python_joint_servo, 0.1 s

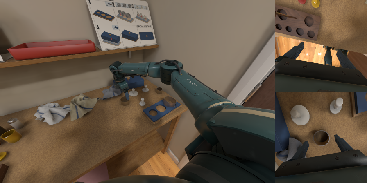R joints 93 27 -101 60 -91 88 -56, 597 -242 121, 0 -17 -99, -100 1 -1, 87. L joints 124 69 -108 113 107 -98 44, 388 319 258, 0 0 -100, 0 -100 0, 110. Torso joints 335. Base. Head -32 36. Camera 104 -46 520, 69 -43 -58, -52 -85 0
right.servo_j([1.624, 0.469, -1.769, 1.055, -1.586, 1.532, -0.975])
right.gripper.move(0.087)
left.servo_j([2.168, 1.198, -1.888, 1.978, 1.860, -1.710, 0.767])
left.gripper.move(0.110)
torso.move(0.335)
base.move(0.000, 0.000, 0.000)
head.move(-0.551, 0.620)

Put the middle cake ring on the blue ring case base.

right.servo_j([1.614, 0.465, -1.771, 1.049, -1.590, 1.522, -0.974])
head.move(-0.549, 0.621)
